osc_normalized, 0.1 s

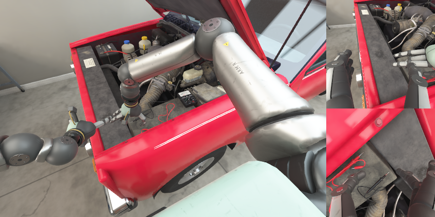R 576 -68 1067, 6 11 -99, 52 84 12, 71, tips 0 -44 143, 23 103 129, 0 44 145, -23 102 129. L 585 95 1167, 82 -23 -53, -27 -96 0, 126, tips 0 76 145, 23 -74 147, 0 -74 147, -23 -74 147. Base. Head -25 48. Camera 128 -32 1647, 60 -28 -74, -42 -91 0

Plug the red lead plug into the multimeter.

[-0.016, 0.017, 0.003, 0.001, 0.004, 0.032, -0.25, 0.000, 0.000, 0.000, 0.000, 0.000, 0.000, 0.000, 0.000, 0.000, 0.000, 0.000, 0.000, 0.000, 0.000, 0.000, 0.000, 0.000, 0.000, -1.00, 0.000, 0.000, 0.000, 0.000, 0.000, 0.000, 0.000, 0.000, 0.000, 0.000, 0.000, 0.000, 0.000, 0.000, 0.000, 0.000, 0.000]
